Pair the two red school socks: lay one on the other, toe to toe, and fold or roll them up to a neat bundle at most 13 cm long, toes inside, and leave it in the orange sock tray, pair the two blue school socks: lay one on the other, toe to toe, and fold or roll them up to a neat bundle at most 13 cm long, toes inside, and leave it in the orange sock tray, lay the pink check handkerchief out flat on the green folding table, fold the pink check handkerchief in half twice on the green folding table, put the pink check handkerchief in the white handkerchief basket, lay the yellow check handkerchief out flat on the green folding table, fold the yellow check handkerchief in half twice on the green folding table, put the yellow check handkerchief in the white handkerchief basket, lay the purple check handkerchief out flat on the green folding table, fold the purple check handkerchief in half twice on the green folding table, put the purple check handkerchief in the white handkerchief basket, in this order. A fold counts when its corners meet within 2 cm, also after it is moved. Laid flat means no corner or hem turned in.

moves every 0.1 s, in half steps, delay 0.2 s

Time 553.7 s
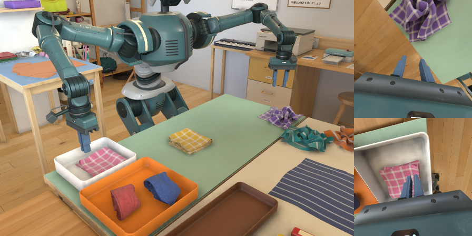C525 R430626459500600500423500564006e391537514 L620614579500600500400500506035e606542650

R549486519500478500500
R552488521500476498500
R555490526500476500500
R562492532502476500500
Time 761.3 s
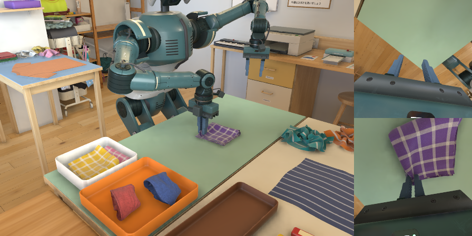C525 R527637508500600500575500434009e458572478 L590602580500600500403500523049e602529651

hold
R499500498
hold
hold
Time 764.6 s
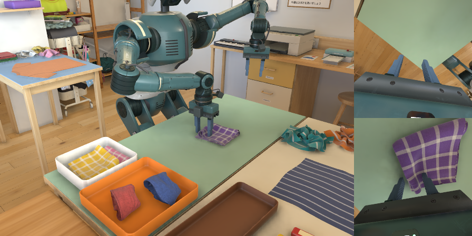C525 R529640512504600496577494437047e461573478 L590602580500600500403500523049e602529651

hold
hold
R500506498502500500495
R503506497502500500490
R503506497
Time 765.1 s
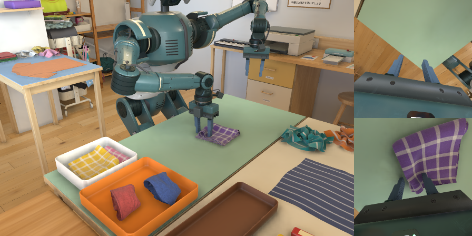C525 R529640512505600495577494437046e461574478 L590602580500600500403500523049e602529651

R502506499502500500494
R502506499
R502506499501498502495
R503506497
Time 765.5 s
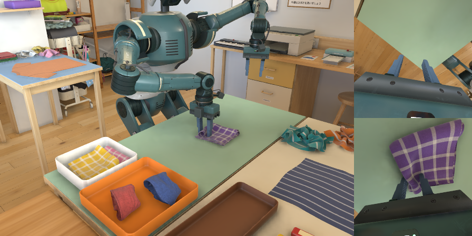C525 R530640511505600496577493436031e461574478 L590602580500600500403500523049e602529651

R503506497502500500495
R503506497
R502506499
hold
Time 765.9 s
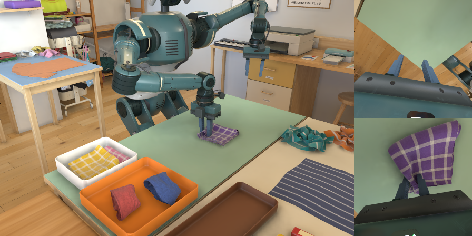C525 R531640510505600496577494437023e462573478 L590602580500600500403500523049e602529651

R500506498
hold
hold
R503506497500500500493
R505506495500500500490
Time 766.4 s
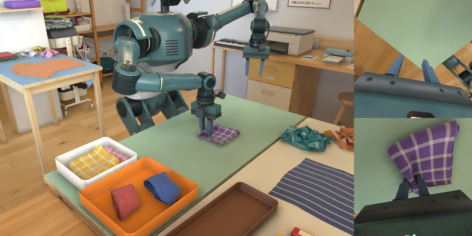C525 R531640510505600496577494437022e462573478 L590602580500600500403500523049e602529651

R505506495500500502492
R505506495500500500493
R505506495502500500495
R505508495
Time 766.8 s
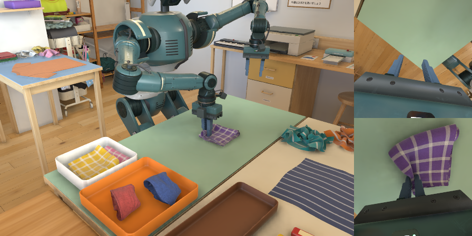C525 R532640509505600496577493437010e463573478 L590602580500600500403500523049e602529651

R503508495
hold
hold
R500506498500500500490
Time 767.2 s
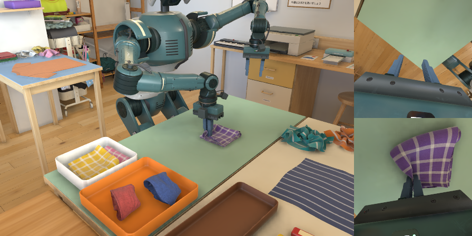C525 R533640509505600496577494437006e463573478 L590602580500600500403500523049e602529651

R500504498
R500500498
R500494498
R502488499
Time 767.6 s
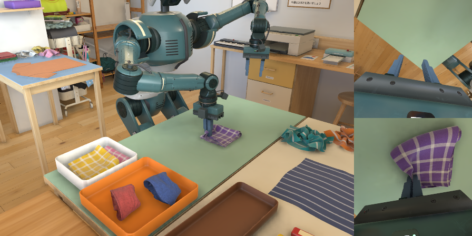C525 R533640508505600496577494437003e463573478 L590602580500600500403500523049e602530651

R502484499
R500484498
R500482498
R502482499
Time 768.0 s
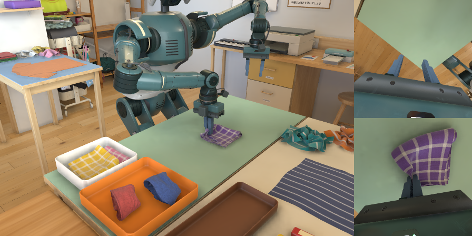C525 R533637508505600496577494437003e463572478 L590602580500600500403500523049e602530651

R502484499
R502486500
hold
R500496500
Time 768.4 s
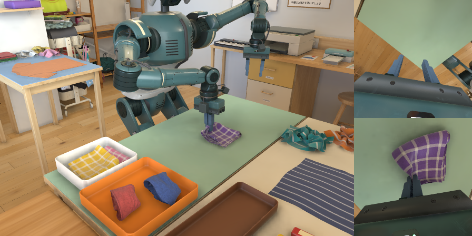C525 R533634508505600496577494437003e463571478 L590602580500600500403500523049e602529651

hold
hold
hold
R505492497500502500500
R507484496501502502500
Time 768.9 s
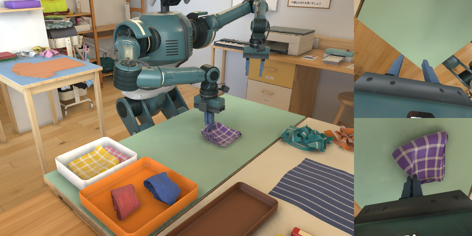C525 R533633508505600496577494437003e463570478 L590602580500600500403500523049e602529651

R508478494
R508476494501502502500
R508474492503504503500
R510470492503502503500
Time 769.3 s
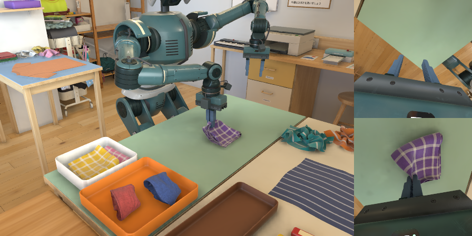C525 R535629507503600497577495436003e464569478 L590602580500600500403500523049e602529651

R508466492503502503500
R506464493503504503500
R503462495501506502500
R498458493501508502500
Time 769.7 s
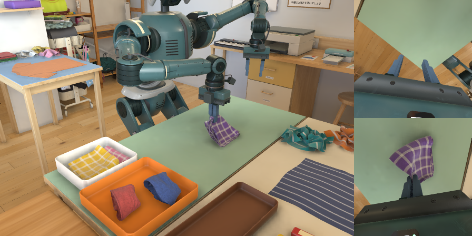C525 R537622505501600499576499434003e466566478 L590602580500600500403500523049e602529651

R487454486501512502500
R481452479500514500500
R472454472500516500500
R470460470500514500500
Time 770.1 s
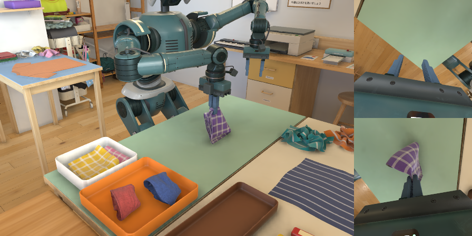C525 R535613503500600500570500429003e465562477 L590602580500600500403500523049e602529651

R480476481500508500500
hold
R500500500500502502500
hold
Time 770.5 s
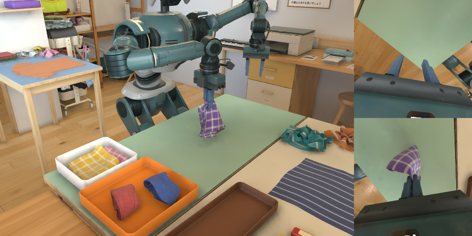C525 R530606498501600500565500424003e458559477 L590602580500600500403500523049e602529651

R500500498500500500500
hold
R500500500
hold
